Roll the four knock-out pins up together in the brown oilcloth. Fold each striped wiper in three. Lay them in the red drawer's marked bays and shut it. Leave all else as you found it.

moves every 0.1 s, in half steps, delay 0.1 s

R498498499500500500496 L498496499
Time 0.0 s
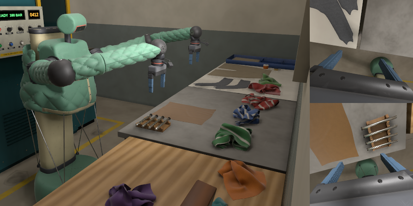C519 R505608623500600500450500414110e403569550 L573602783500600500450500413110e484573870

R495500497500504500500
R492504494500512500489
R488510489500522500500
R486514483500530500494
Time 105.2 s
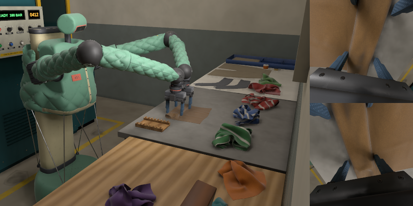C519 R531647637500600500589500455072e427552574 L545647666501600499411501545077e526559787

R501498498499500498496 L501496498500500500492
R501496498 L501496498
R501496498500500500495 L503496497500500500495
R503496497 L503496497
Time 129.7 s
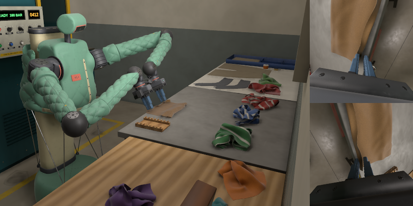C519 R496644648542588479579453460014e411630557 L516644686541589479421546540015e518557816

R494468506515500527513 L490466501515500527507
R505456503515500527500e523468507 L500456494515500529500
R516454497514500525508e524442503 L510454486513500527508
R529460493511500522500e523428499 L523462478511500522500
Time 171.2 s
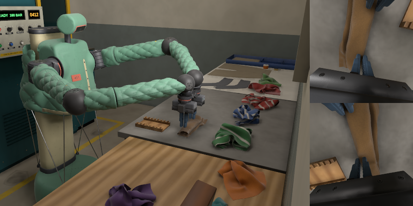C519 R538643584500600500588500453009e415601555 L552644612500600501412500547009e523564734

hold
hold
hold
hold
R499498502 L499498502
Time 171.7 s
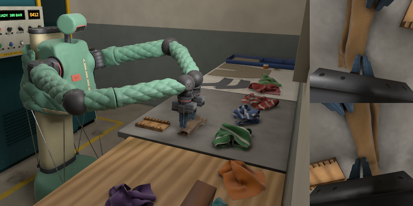C519 R538644584500600500588500453009e415601555 L552644612500600501412500547009e523564734

R499500502 L499500502
R499502502 L499502502
hold
R499502502 L499502502
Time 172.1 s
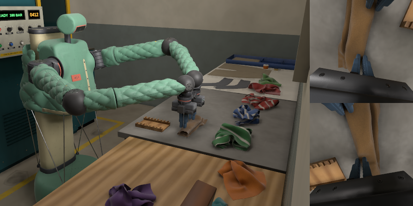C519 R537644584500600500588500453009e415601555 L552644612500600501412500547009e523564734

hold
R502502499 L502502501
R504500499 L506502498
R506500498 L508502498
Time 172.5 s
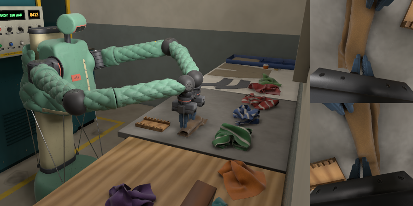C519 R537642584500600501588500453009e415601555 L552644612500600500412500547009e523565733

R502508499498500501503 L498498501
hold
R499492502499500498500 L494488506
hold
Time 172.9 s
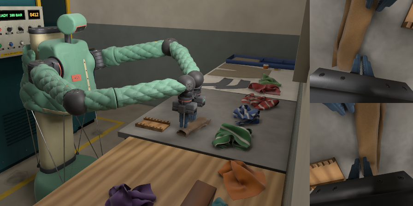C519 R538644584500600500588500453012e415601555 L552644612500600501412500547009e523565734

R499496502
R499490502 L498492501
R499478502 L499478502
R499464502500500500503 L499464502
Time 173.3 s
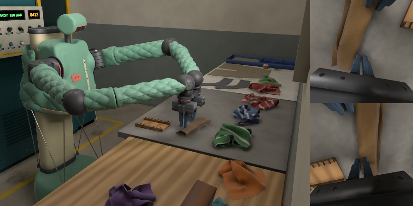C519 R538643584501600500588500453012e414601555 L552643612500600501412499547009e523564734

R499458504 L499458502
R499458502 L499460502e495496483
R501460502500500500495 L499462502e493494485
R500468500 L501468502
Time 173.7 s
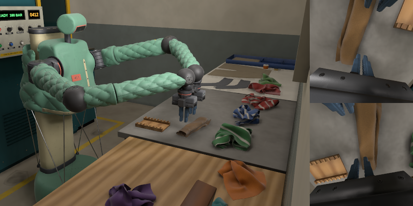C519 R538635584501600500588500453015e415598555 L552636612500600501412500547009e523561734

R499482502 L500480500
L501492502
L499498502
hold
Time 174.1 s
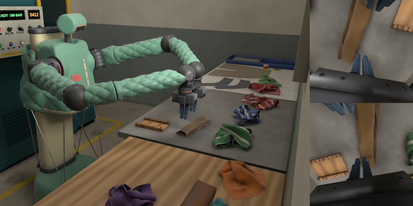C519 R538632584501600501588500453009e415596555 L552633612500600501412499547009e522559734

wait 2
R499494502 L499494502
R499490502e514500510 L499490502e500510485
R499482502e514492510 L499482502e499500484
R499472502e514482510 L499472502e501492483
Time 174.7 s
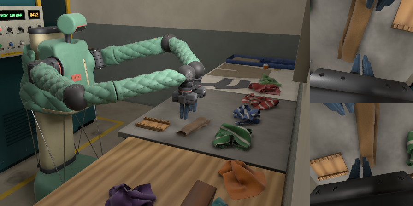C519 R538632584501600501588500453009e415595555 L552632612500600501412500547009e522559734

R499464502e514476510 L499464502e501486483
R499456502e514468510 L499456502e501478483
R499450502e514462510 L499450502e499470484
R499442502e514456512 L499444502e499466484
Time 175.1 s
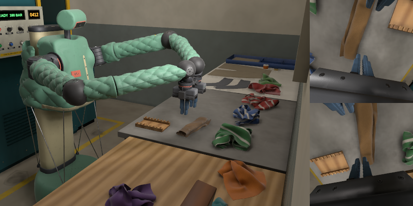C519 R538625584501600501588500453009e415589555 L552626612500600501412500547009e522552735

R499436502e516452512 L499438502e499464484
R499438502e516454512 L499438502e499466484
R499444502e516458512 L499444502e499468482
R499452502e514464512 L499454502e500472481
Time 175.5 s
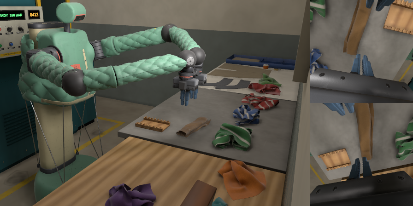C519 R538612584501600501588500453009e415575555 L552612612500600501412500547009e522539735

R501454502e514464510 L498456501e500474481
R499450502e514458512 L499450502e501470483
R499446502e514456510 L499446502e499468484
R497450503e514462510 L499450502e499472484
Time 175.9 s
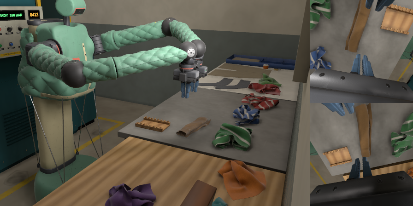C519 R538604584501600501588500453009e415568555 L552604612500600501412500547009e522532735

R499450502e516462512 L499450502e500472481
R499452502e516462512 L499450502e500472481
R499450502e516460512 L499450502e499470482
R499452502e516462512 L499454502e499472482
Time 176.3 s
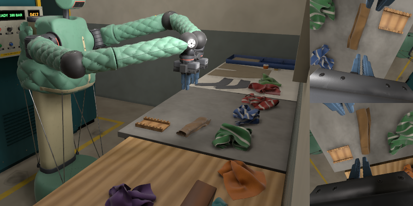C519 R538594584501600501588500453009e415559555 L552594612500600501412500547009e522522735

R499450502e516462512 L499452502e500474481
R499452502e516462512 L499452502e500474481
R499450502e516460512 L499450502e500470481
R499448502e516458512 L497448503e499468482
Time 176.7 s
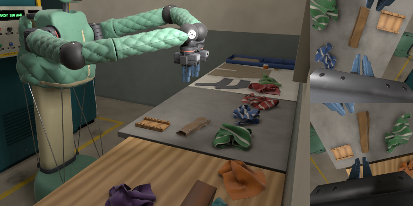C519 R538584583501600501588500453009e415546555 L552584612500600501412500547009e522510735

R499450504e516462512 L497450503e499472482
R499452504e517464514 L499452502e500474481
R499454502e516464512 L499454502e500476481
R499450502e516460512 L499450502e500472481
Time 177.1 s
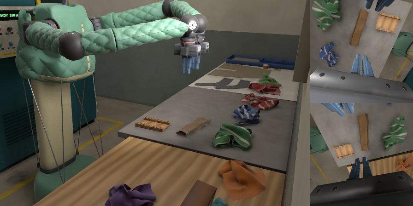C519 R538574584501600501588500453009e415537555 L552574612500600501412500547009e522500735

R499446502e516458512 L499448502e499470482
R497450503e517460514 L499450502e498470480
R497452503e516462512 L499452502e500472479
R499458502e517464514 L499456502e500474479
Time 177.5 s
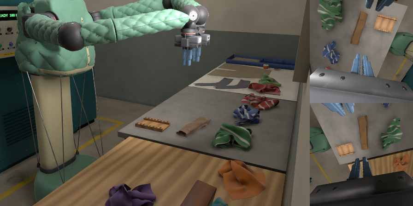C519 R538565583501600501588500453009e415530555 L552566612500600501412500547009e522493735

R499462502e517468514 L499464502e500478479
R499472504e517478514 L499474502e500490479
R499480504 L499482502e499502482
L499488502
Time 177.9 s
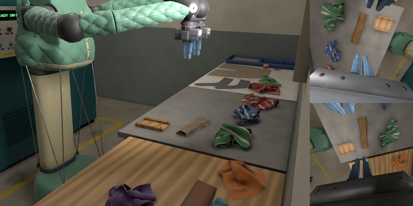C519 R538558584501600501588500453009e415522555 L552559612500600501412500547009e522485735

R499494502
hold
hold
hold
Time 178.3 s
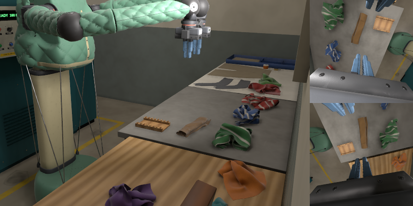C519 R538558583501600501588500453009e415521555 L552558611500600501412499547009e522484735

L493506523497500497500
L489520545496500495503
L486534571496500493500
L481540581495500491500e516514566
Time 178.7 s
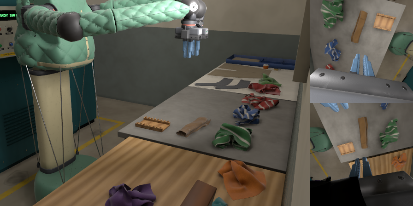C519 R538557584501600501588500453009e415521555 L550562619503600499412503547012e524484744

L480546590495500491500e515512569
L477546589495498491504e513514569
L477546589495498491500e512520572
L477548589495500491500e509522570
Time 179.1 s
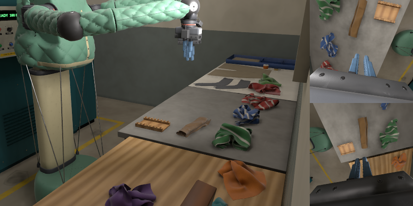C519 R538557584501600500588500453009e415521555 L546572637510599495412512546016e527484763

L477546589495500491500e507522569
L478548591495500491503e505522570
L477546589495500491500
L476546587495500491500
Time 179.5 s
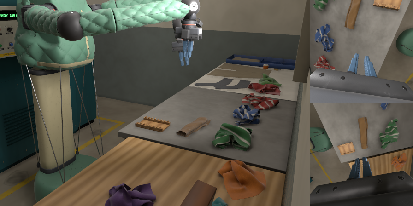C519 R538557584501600500588500453009e415521555 L542583655517598491413519545019e527486781

L476546587495498491500
L475548589495498489503e495528566
L476546587497500490500
L476546587497500490500
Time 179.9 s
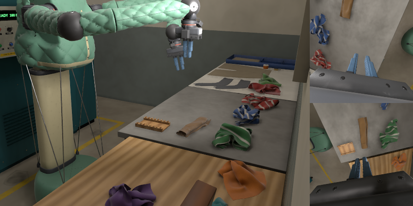C519 R538557584501600500588500453009e415521555 L538593674524596487414527544022e525490798

L476546585495500491500
L475548587495500491504e489572585
L474550585495498489500
L471554584495498489500
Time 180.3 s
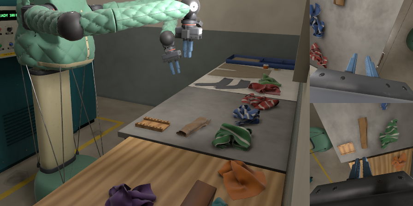C519 R538557584501600500588500453009e415521555 L534602689530594484416533543026e523498812

L467556577494500487500
L465560569493500485500
L461564564493500483500
L459566559493500483503
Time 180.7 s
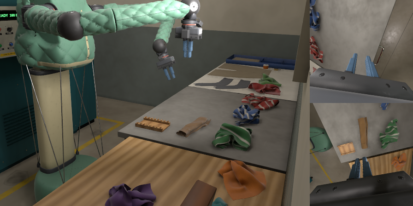C519 R538557584501600500588500453009e415521555 L528614705539590480420544540026e518510828

L458568559493500485500e482554537
Re516504512 L457568557493500485505e481550533
L458568559493500483500e479554534
L456570560491500484500e475558535
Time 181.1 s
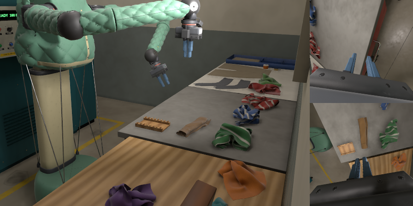C519 R538558584501600500588500453009e415521555 L519631719550583475426556538031e511524841

L461566556491500484500e477552528
L462570554493500483500e480554523
L476568539493500485500e480564517
L493566523495500491500e481564514
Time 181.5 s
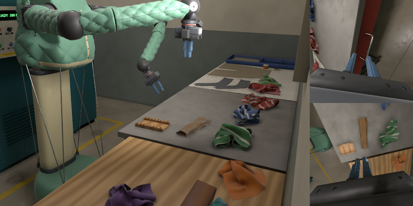C519 R538557584501600500588500453009e415521555 L512646729558576470433566534031e506536848

L507560508e490556501
L518550497499500498500
L524546489499500498500
L525542486
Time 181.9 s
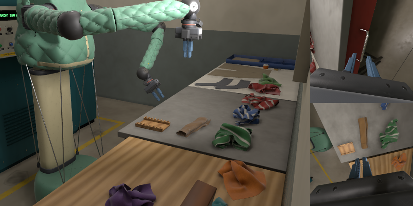C519 R538557584501600500588500453009e415521555 L515658730560574470434567533031e505545847

L519532488
L512520492
L504508499
hold
